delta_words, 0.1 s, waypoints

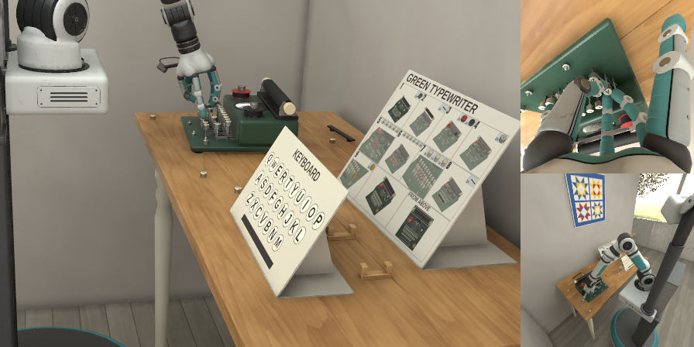R -107 509 2016, 34 94 6, 90 -34 26, 11, tips 0 -13 146, 102 -33 139, 8 12 146, -8 11 146, -99 -32 140. Base. Camera 580, 2 33 94, 100 -7 0

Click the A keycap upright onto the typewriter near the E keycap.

R left 1 down 6 close 11t500503499i500500500m496497498r503497499l500500500 B500500500
